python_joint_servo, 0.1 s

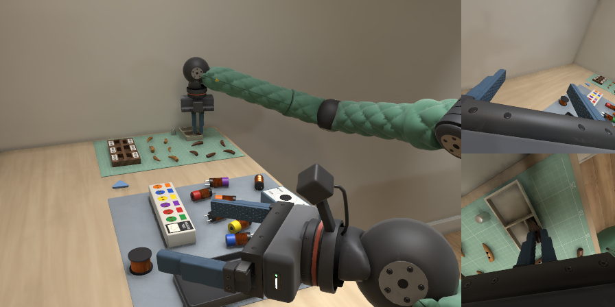R joints -35 73 60 85 -108 111 90, 444 -980 31, -1 -3 -100, -93 37 0, 11. L joints 64 26 -47 106 -128 39 15, 868 -84 242, 60 -80 -7, -80 -60 -2, 110. Torso joints 443. Camera 1032 270 490, -46 -81 -37, -87 50 0
right.servo_j([-0.618, 1.280, 1.040, 1.482, -1.893, 1.932, 1.571])
right.gripper.move(0.011)
left.servo_j([1.112, 0.450, -0.823, 1.845, -2.228, 0.689, 0.256])
left.gripper.move(0.110)
torso.move(0.443)

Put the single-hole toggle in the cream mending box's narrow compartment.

right.servo_j([-0.619, 1.279, 1.041, 1.482, -1.894, 1.934, 1.570])
right.gripper.move(0.021)
